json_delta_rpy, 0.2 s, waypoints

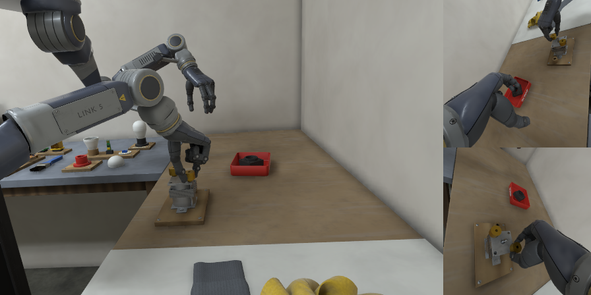R 415 179 97, 0 -1 -100, 37 93 -1, 9, tips 14 31 124, 15 64 125, 7 45 63, -10 43 56, -22 42 51. L 321 501 206, 0 0 -100, -88 48 0, 74, tips 15 -2 124, 24 -92 126, 6 -91 126, -10 -40 66, -21 -39 59. Base. Camera 692 -389 326, -31 91 -26, 95 30 -6

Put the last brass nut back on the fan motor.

{"right": {"position": {"x": 0.7, "y": -0.3, "z": -2.6}, "rotation": {"roll": -0.3, "pitch": -0.5, "yaw": -49.3}, "grip": 0.00, "thumb": {"thumb_x": 3.6, "thumb_y": 20.6, "thumb_z": -6.9}, "index": {"index_x": 2.9, "index_y": -19.5, "index_z": -7.1}, "middle": {"middle_x": 0.0, "middle_y": -0.7, "middle_z": -0.1}, "ring": {"ring_x": -0.1, "ring_y": 0.3, "ring_z": -0.2}, "little": {"little_x": 0.8, "little_y": -1.0, "little_z": 1.0}}, "left": {"position": {"x": 0.2, "y": -0.1, "z": 0.1}, "rotation": {"roll": 0.0, "pitch": -0.4, "yaw": -0.1}, "grip": 0.78, "thumb": {"thumb_x": 0.1, "thumb_y": 0.1, "thumb_z": -0.8}, "index": {"index_x": 0.0, "index_y": -0.3, "index_z": 0.0}, "middle": {"middle_x": 0.0, "middle_y": -0.7, "middle_z": 0.0}, "ring": {"ring_x": 0.0, "ring_y": 0.0, "ring_z": 0.2}, "little": {"little_x": 0.3, "little_y": 0.0, "little_z": 0.0}}, "base": {"forward": 0.0, "left": -0.1, "turn_left": 0.0}}
